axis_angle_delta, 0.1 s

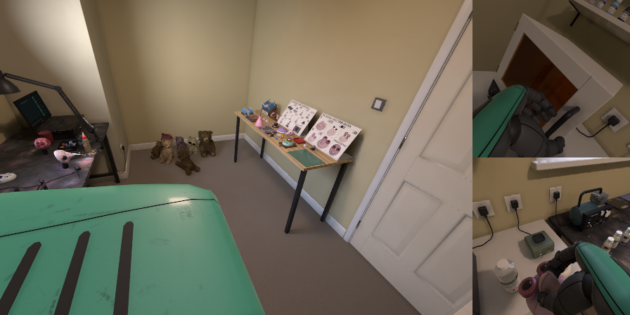R 466 -392 202, 51 25 -82, 42 -91 -1, 25, tips 17 26 124, 24 64 125, 6 68 125, -10 43 56, -22 42 51. L 590 -219 177, 69 -65 -33, -68 -73 1, 32, tips 15 -23 124, 21 -70 126, 4 -70 125, -12 -71 122, -27 -73 109. Base. Camera -72 113 782, -59 -64 -50, -76 65 6

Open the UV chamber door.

right position: 0.0 0.0 0.1; rotation: 0.00 -0.92 0.39 0.1; gripper: 1.0; thumb: 0.2 3.3 -1.3; index: -0.2 -1.6 -0.6; middle: -0.1 -1.7 -0.7; ring: 0.0 0.0 0.0; little: 0.0 -0.1 0.0
left position: 0.8 -0.8 -0.3; rotation: 0.41 0.73 -0.54 0.4; gripper: 3.2; thumb: 0.0 0.0 0.0; index: 0.0 0.0 0.0; middle: 0.0 0.0 0.0; ring: 0.0 -0.1 0.0; little: 0.0 0.0 0.0
base: 0.0 0.0 0.0
